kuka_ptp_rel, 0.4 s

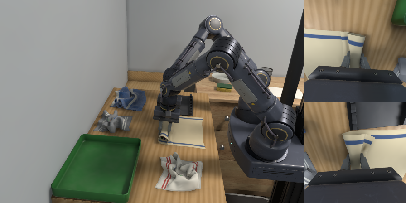R joints -8 46 18 98 -45 50 -37, 478 -60 19, 8 0 -100, -100 1 -8, 27. L joints -15 44 7 98 -37 47 -44, 481 63 18, 8 0 -100, 100 -1 8, 27. Torso joints 485. Base. Camera 418 1105 706, 10 -88 -46, -99 -13 2

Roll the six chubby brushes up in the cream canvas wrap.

R: PTP_REL {A1 -6.15, A2 -3.71, A3 -6.39, A4 7.96, A5 -11.20, A6 -10.98, A7 13.33}
R: GRIP(24.6)
L: PTP_REL {A1 -7.16, A2 -3.54, A3 -7.55, A4 8.35, A5 -10.39, A6 -11.99, A7 12.47}
L: GRIP(24.3)
